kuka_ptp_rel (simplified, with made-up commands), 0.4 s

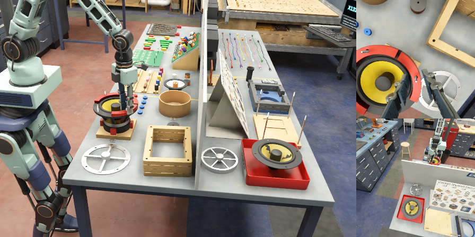R joints 13 24 7 115 -4 41 -50, 460 -53 156, 1 0 -100, 73 -68 1, 34. Torso joints 437. Base. Camera 757 -1196 831, -6 85 -53, 99 10 4

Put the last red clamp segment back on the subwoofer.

PTP_REL {A1 0.10, A2 -1.94, A3 0.26, A4 -0.40, A5 0.36, A6 2.33, A7 -0.15}
GRIP(34.1)
